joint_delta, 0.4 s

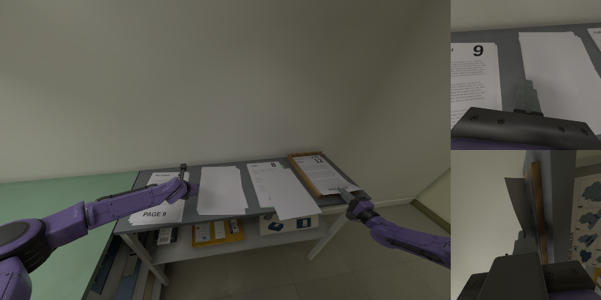R joints 95 82 29 70 -112 61 94, 522 -651 907, 100 0 -7, -7 -1 -100, 2. L joints 86 35 77 95 34 52 45, 639 65 932, 64 -27 -72, -38 -92 0, 0. Torso joints 780. Base. Camera 137 -13 1511, 80 -12 -59, -15 -99 0

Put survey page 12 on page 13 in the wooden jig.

R482455503479545498496498 B500500500
